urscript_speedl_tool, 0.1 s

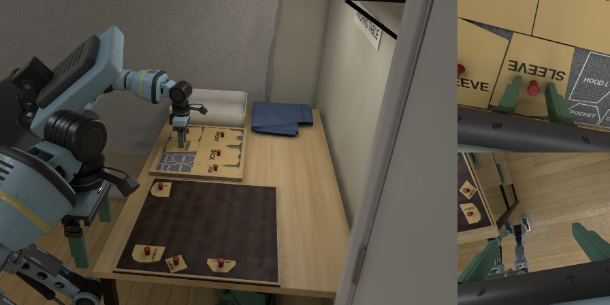R -228 513 564, 0 100 0, -7 0 -100, 110. L -158 780 1412, 0 100 -1, -8 -1 -100, 36. Base. Camera 809, 2 50 86, 100 -3 0

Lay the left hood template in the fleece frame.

speedl(in_tool([0.000, 0.000, 0.000, 0.00, 0.00, 0.00]), a=5) # right
rq_move(0) # right
speedl(in_tool([0.000, 0.002, -0.022, 0.00, 0.00, 0.00]), a=5) # left
rq_move(170) # left
set_base([0.000, 0.000, 0.00])
